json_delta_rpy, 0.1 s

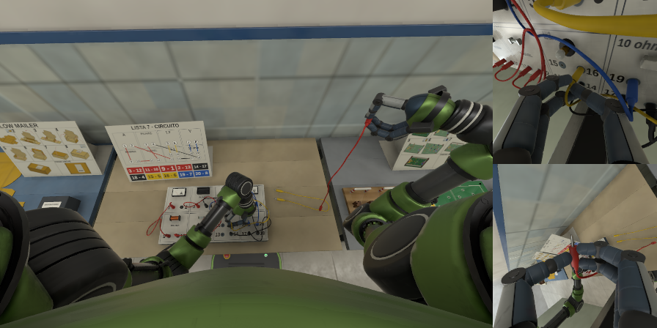R 420 -307 532, 49 52 -70, -33 -64 -70, 6, tips 0 -12 128, 12 11 131, -12 12 130. L 246 58 75, -38 44 -81, -16 -90 -41, 0, tips 0 2 141, 12 -12 146, -12 0 143. Base. Head 0 62. Camera 94 -1 905, 47 0 -88, 0 -100 0

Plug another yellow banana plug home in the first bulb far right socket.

{"right": {"position": {"x": 11.4, "y": 11.8, "z": 1.3}, "rotation": {"roll": -0.4, "pitch": -0.1, "yaw": 1.0}, "grip": 0.00}, "left": {"position": {"x": 0.4, "y": -0.3, "z": -0.7}}}
